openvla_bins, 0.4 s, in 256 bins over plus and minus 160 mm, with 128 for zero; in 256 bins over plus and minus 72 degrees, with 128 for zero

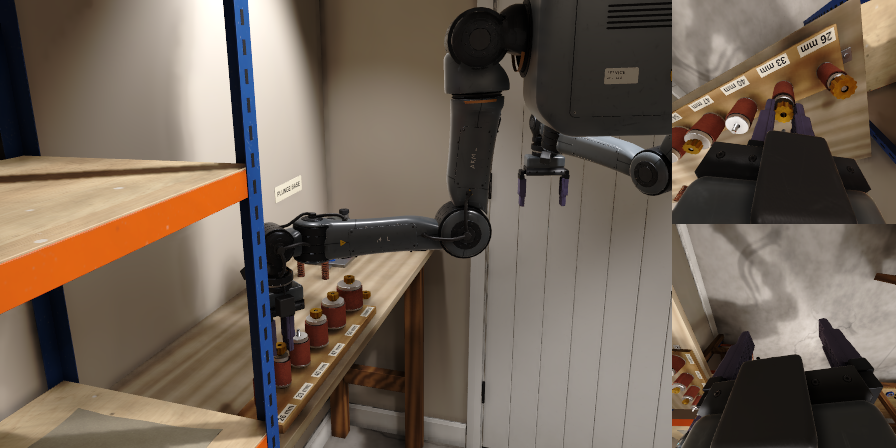R 547 -61 1642, 4 96 27, 99 -1 -11, 94. L -110 237 1206, 4 96 27, -84 17 -51, 27. Base. Camera 668, -4 -96 -27

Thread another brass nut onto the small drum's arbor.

128 128 128 128 128 128 255 128 128 128 131 208 150 40 128 128 128
